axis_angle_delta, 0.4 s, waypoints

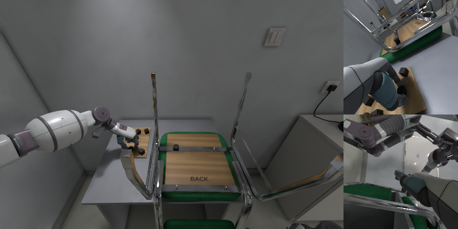R 441 -319 696, 62 69 -37, -61 72 33, 0, tips 83 118 98, 33 101 130, 7 105 137. L 785 236 774, 1 -1 -100, -15 99 -1, 11, tips 22 -36 153, 23 -80 154, 9 -54 82. Base. Head 0 35. Camera 226 0 1404, 81 0 -58, 0 -100 0

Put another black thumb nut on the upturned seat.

right position: 0.0 0.0 0.0; thumb: 0.1 0.0 0.0; index: 0.0 0.0 0.0; middle: 0.0 0.0 0.0
left position: -1.0 -0.7 6.6; rotation: 0.00 -0.02 -1.00 2.0; gripper: 0.0; thumb: 0.1 -1.6 -0.5; index: 0.2 1.5 -0.5; middle: 0.0 -0.1 -0.3
base: 0.0 0.0 0.0
